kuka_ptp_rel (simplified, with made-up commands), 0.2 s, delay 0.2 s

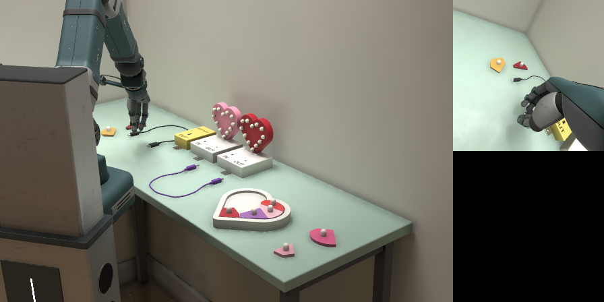R joints -9 31 107 13 11, 606 109 73, -15 9 -98, 99 1 -15, 16, tips 15 31 124, 24 63 126, 7 62 126. Torso joints 558. Base. Camera -1164 -742 775, 88 28 -38, 29 -96 -3

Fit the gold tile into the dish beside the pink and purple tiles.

PTP_REL {A1 -3.08, A2 5.00, A3 -8.84, A4 3.14, A5 -2.70}
GRIP(16.8)
